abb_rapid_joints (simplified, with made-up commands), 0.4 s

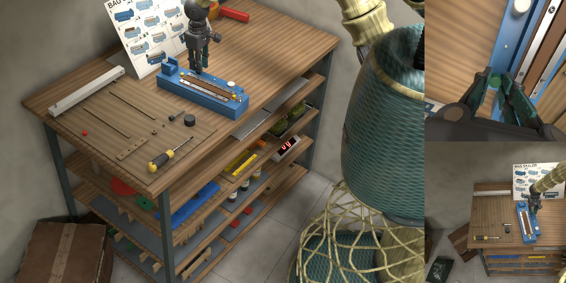R joints 148 21 -17 113 -16 -32 22, 624 -485 81, -1 0 -100, 55 84 -1, 23. Torso joints 581. Base. Camera 601 1131 1276, -1 -71 -70, -100 1 0
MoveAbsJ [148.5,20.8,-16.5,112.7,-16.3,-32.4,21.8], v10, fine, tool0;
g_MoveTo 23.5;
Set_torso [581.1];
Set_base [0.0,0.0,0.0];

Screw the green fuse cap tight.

MoveAbsJ [145.1,12.1,-22.9,112.6,7.1,-32.0,56.1], v100, fine, tool0;
g_MoveTo 16.9;
